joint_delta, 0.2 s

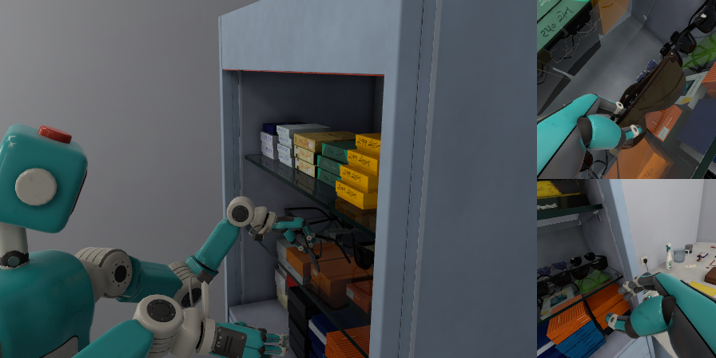R joints 96 20 -86 109 -147 55 -33, 375 115 70, 20 89 -40, 98 -22 0, 25, tips 10 13 82, 16 48 83, 4 48 83, -6 26 44, -14 25 39. L joints 8 55 55 99 52 -76 -3, 290 480 54, 51 16 -84, -75 -39 -53, 1, tips 10 -25 82, 15 -36 83, 5 -35 83, -7 -28 38, -14 -27 35. Torso joints 626. Camera 624 -417 435, -42 88 -23, 90 43 0

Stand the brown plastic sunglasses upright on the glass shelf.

R500500500499500500500501i499500500m500500500r500500500l500501500 L481501572457465498468499t500490496i499503499m499506497r500500500l500500500
